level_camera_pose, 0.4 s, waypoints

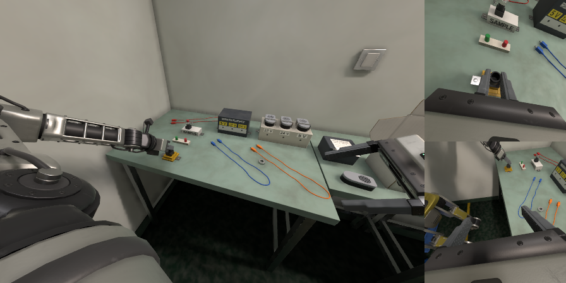R 261 225 195, -75 58 32, 30 -14 94, 110. L -206 407 531, 31 68 67, 94 -10 -33, 21. Base. Camera 1263, 0 58 82, 100 0 0
R565556299425558532530486594110 L449602383531568567594490467021 B500500500

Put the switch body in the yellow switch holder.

L448603382528565571594494467011
